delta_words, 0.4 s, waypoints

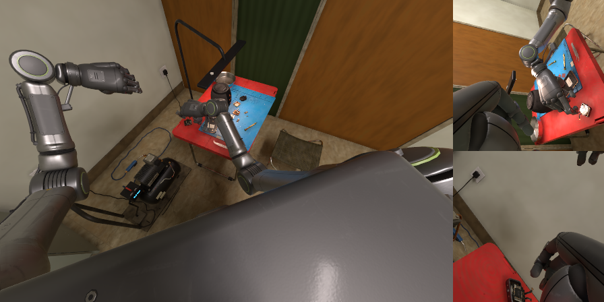R -199 616 572, -23 91 36, -93 -31 20, 25, tips 20 26 128, 20 86 130, 8 52 88, -11 48 78, -25 46 71. L -370 391 518, 10 75 65, -99 11 3, 11, tips 18 -35 148, 18 -77 150, 7 -52 88, -12 -48 78, -26 -46 71. Camera 654, 0 85 52, 100 0 0

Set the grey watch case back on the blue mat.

R left 13 down 12 away 8 tipaway 21 ccw 21 tipright 13t500500500i500500500m500500500r500500500l500500500 L right 0 tipaway 0t500500500i500500500m500499499r500499499l501500500
